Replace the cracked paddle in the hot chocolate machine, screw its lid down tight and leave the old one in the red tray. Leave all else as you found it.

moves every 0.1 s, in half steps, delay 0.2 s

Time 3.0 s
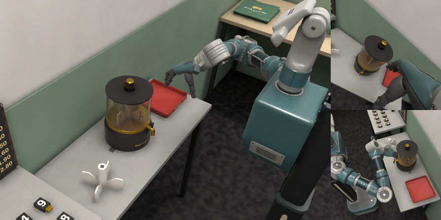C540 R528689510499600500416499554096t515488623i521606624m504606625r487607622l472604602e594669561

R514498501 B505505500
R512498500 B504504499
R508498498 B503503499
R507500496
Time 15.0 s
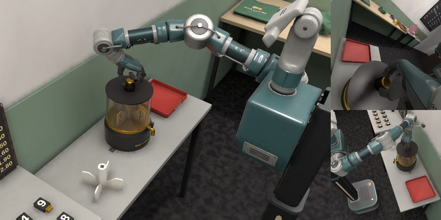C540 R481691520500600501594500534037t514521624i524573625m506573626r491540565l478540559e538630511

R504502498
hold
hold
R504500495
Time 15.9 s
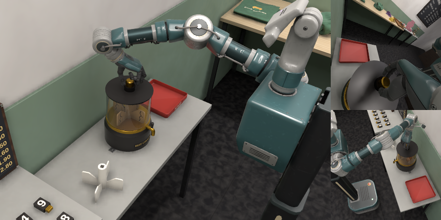C540 R481691519500600501594500533037t514521624i524573625m506573626r491540565l478540559e538630512

R498496496500494500500t500505500i500495500m500494500
R501498497500494500500t500504500i500495500m500494500
R503498496500492500500t500501500i500495500m500499499
R504500498500484500500t500499500i500495500e502502508
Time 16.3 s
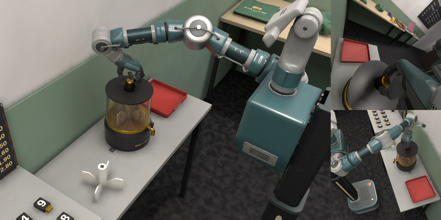C540 R481691519500600500593500537027t515525625i524567625m506568626r491540565l478540559e538630511

R504502498498446501500t500505499i500498499m500496498e516494537
R501500497498404501500t501513497i499496498m500492498r499501498l501500498e532480558
R501498497498378501500t501516496i499495498m500492498r500500497
R503498496498372501500t500517496i499494499m500492498l501500497
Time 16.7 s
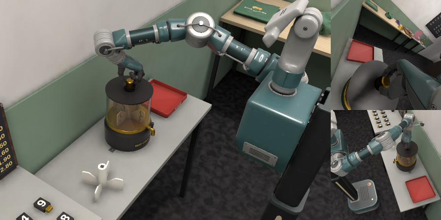C540 R481691520500600500575500566024t516526624i524565625m506566625r490540565l478540559e541628517

R504498495498370501500t497513496i499496499m500493498r500500497e560464572
R504498495498370501500t497515496i499495499r500500497l500500498
R505500497498370501500t497516495i499494498m500491497l500500498
R507500496498372501500t497518494i499493498m500490496r500500497l500500498
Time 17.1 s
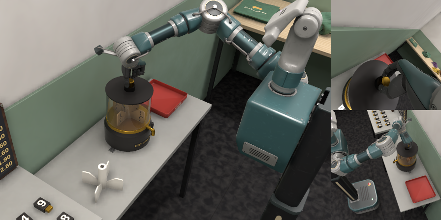C540 R480691519500600500495500600022t518528624i523564625m506566625r490540561l479540556e553620531

R507500496496372502500t496518494l500501498
R507500496496374502500r500501497l500501498e586518578
R507500496498386501500l500501498
R507500496498398501500
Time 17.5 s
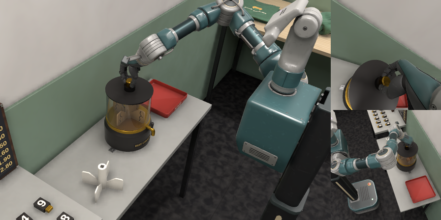C540 R480691519500600500419500559021t517529624i524564625m506566625r491540558l479541553e570621547

R505500497497416499500t498511497i499495499m500492498
R504500500497448499500t501502500i500499500m500497500r500500501l500500501
R502500499497478499500t502499500i500501500m500499500
Rt501498500i500501500m500500499
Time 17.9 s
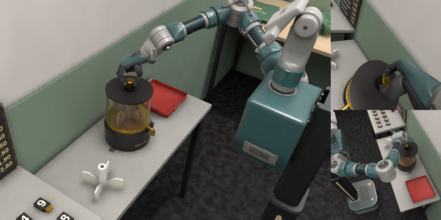C540 R481691519500600501400500505023t516529624i524565625m506568626r491541557l478541552e579626554

Rt500498500i500501500m500501499
R502502499t500497500i500502500m500502500
Rt500497500i500503500m500503500
hold
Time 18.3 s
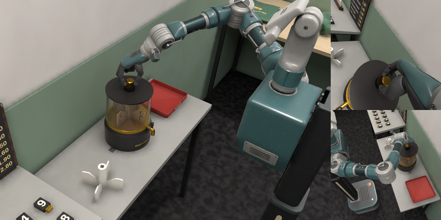C540 R481691519500600500400500502027t517526624i524568626m506570626r491541558l478541553e580626554

hold
Rt499499500m500499500r500500502l501499502
R499500498t499499500i500501500r500499504l500499504
Rt498499501l500500503
Rr500498503l500500503
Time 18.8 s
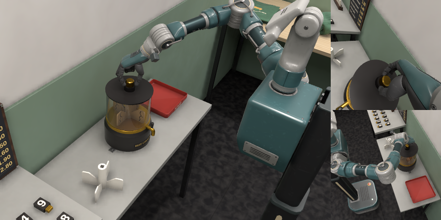C540 R481691519500600500400500503032t517524624i524570626m506571626r491540560l479540555e580627554

Rt499499500r500500502
Rr500500502
Rl500500501
R499498498502526499500r499500502
R499498498502562499500r499501502l500499502e472484479
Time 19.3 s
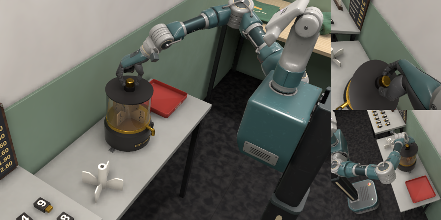C540 R481691519500600500400500503033t515523624i524571626m506571626r491539564l478540558e580627554

R498498496502590499500l500499501
R498498496502604499500
R497498499503612501500l501500500
R497498499504616500500
